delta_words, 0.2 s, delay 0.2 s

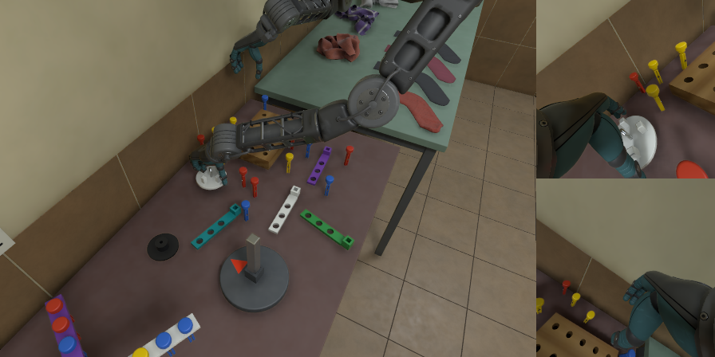R -57 549 956, 0 100 0, -88 0 47, 60, tips 15 9 124, 21 84 125, 4 84 125, -12 85 122. L -163 744 702, 0 100 0, 78 0 -63, 96, tips 15 12 123, 24 -104 125, 6 -107 126, -10 -40 66. Base. Camera 797, 1 74 67, 100 -2 0

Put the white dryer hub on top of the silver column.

R right 0t501500500i500500500m500500500r500500500 L right 1 down 17 tipaway 0t500500500i500498499m500500500r500500500 B500500500
